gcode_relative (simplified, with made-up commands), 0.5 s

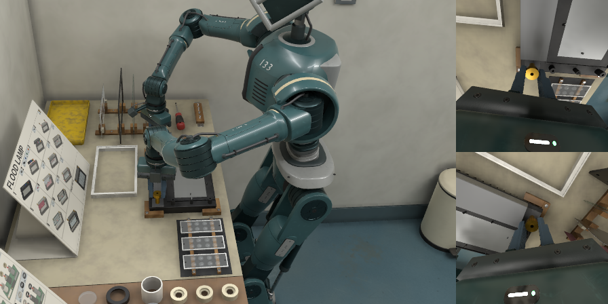R 420 -196 76, 1 0 -100, 60 -80 1, 24. L 420 90 75, 1 0 -100, -99 14 -1, 25. Base. Camera 428 1299 1124, -14 -79 -59, -99 13 7

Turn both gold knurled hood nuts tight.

T1 G91 G1 X0.0 Y-0.4 Z-0.1 A0.6 B0.1 C-61.3 S0.4
T2 G91 G1 X0.0 Y0.0 Z0.0 A0.4 B0.1 C-61.2 S0.4
